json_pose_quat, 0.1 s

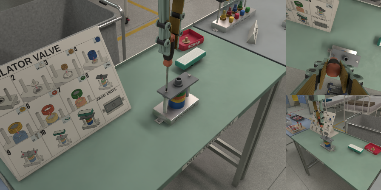R 839 495 291, 0 0 -100, 13 -99 0, 31. Camera 379 1066 736, 53 -54 -66, -71 -70 0
{"arm": {"position": [0.839, 0.495, 0.291], "rotation": [0.000, -0.998, -0.065, 0.000], "gripper": 0.031}}

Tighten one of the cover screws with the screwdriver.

{"arm": {"position": [0.840, 0.494, 0.288], "rotation": [0.000, -0.992, 0.122, -0.001], "gripper": 0.000}}
